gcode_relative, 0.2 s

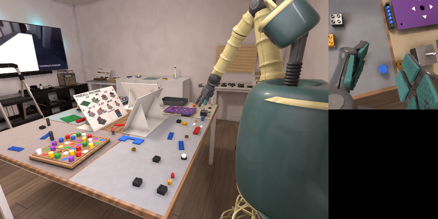R 541 -520 155, 45 -16 -88, -34 -94 0, 56. Base. Camera 129 733 520, 49 -82 -30, -86 -51 -3

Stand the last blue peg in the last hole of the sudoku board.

G91 G1 X-5.4 Y-2.1 Z-7.2 A-0.2 B-0.2 C0.1 S56.2
